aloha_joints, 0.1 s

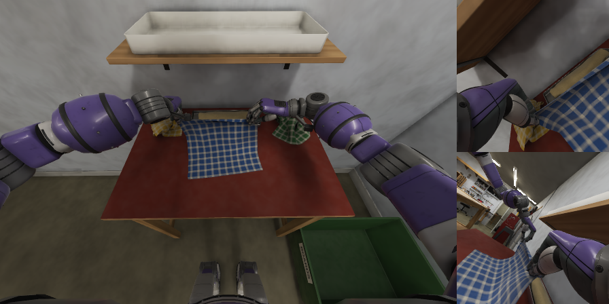R joints 62 33 -52 57 134 -67 -92, 533 -90 157, 8 63 -77, 10 77 64, 0, tips 9 43 125, 18 48 125, 4 55 129, -13 47 122. L joints 72 49 -75 107 23 -67 65, 547 191 160, 21 10 -97, -98 0 -21, 0, tips 13 -37 126, 17 -51 125, 5 -47 123, -12 -47 122. Torso joints 522. Base. Head 0 54. Camera 97 0 568, 58 0 -81, 0 -100 0
[1.257, 0.856, -1.315, 1.866, 0.405, -1.175, 1.141, 0.00, 0.013, -0.037, 0.126, 0.017, -0.051, 0.125, 0.005, -0.047, 0.123, -0.012, -0.047, 0.122, 1.077, 0.577, -0.905, 0.993, 2.340, -1.168, -1.607, 0.00, 0.009, 0.043, 0.125, 0.018, 0.048, 0.125, 0.004, 0.055, 0.129, -0.013, 0.047, 0.122, 0.522, 0.000, 0.000, 0.000, -0.001, 0.949]

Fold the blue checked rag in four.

[1.211, 0.837, -1.321, 1.812, 0.320, -1.113, 1.172, 0.00, 0.018, -0.065, 0.115, 0.020, -0.035, 0.119, 0.005, -0.043, 0.122, -0.012, -0.047, 0.122, 1.079, 0.547, -0.911, 0.932, 2.308, -1.147, -1.626, 0.00, 0.017, 0.069, 0.114, 0.020, 0.034, 0.119, 0.005, 0.042, 0.122, -0.013, 0.047, 0.122, 0.522, 0.000, 0.000, 0.000, -0.002, 0.947]
